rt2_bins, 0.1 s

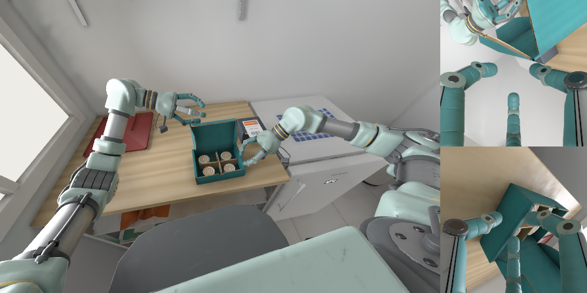R 420 -218 921, 3 65 -76, 4 76 65, 37, tips 0 -26 147, 23 13 146, -23 13 146. L 555 -67 1077, -11 -91 -41, 5 40 -91, 50, tips 0 32 146, 29 -17 147, -28 -16 147. Base. Head -15 48. Camera 101 -22 1398, 64 -17 -75, -26 -97 0

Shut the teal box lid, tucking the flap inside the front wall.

0 128 128 128 128 128 128 189 128 128 128 128 128 128 128 128 128 124 128 126 128 124 126 166 128 128 128 128 128 128 128 128 128 128 128 128 128 128
